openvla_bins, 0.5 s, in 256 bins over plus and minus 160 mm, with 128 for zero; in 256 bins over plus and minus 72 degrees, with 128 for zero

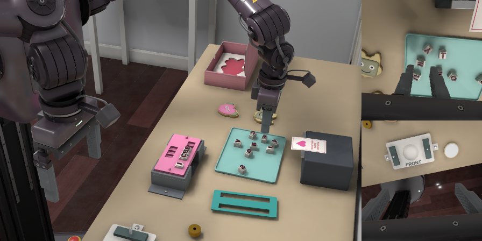R -178 86 827, 0 82 57, -43 52 -74, 110. L 220 10 1268, -1 82 57, -31 54 -78, 27. Base. Camera 795, 0 -82 -57

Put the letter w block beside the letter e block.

128 128 128 128 128 128 255 130 138 137 128 130 130 62 128 128 128
